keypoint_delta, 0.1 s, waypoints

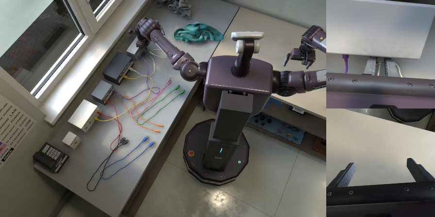R 645 1329 868, 0 100 0, -98 0 20, 110. L -255 1514 1181, -3 100 1, 50 0 87, 16. Base. Camera 1561, -8 90 42, 100 8 0

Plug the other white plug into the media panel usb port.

R499500501500499499500499499 L498500501488500490504500517 B500500500
